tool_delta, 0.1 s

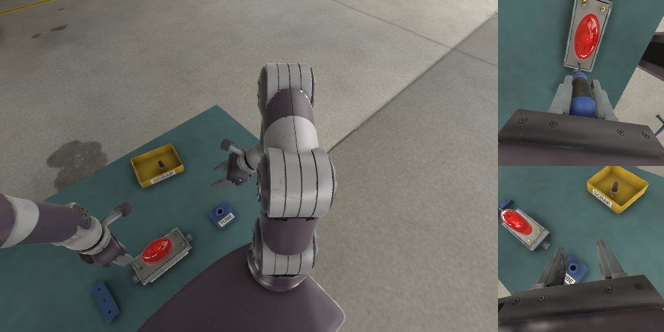R -103 676 429, -73 69 4, 5 -1 100, 50. L -338 666 181, 4 100 1, 70 -2 -71, 30. Base. Camera 854, 0 82 58, 100 0 0

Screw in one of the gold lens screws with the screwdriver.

R500500500 L499501505498498559491 B500500500
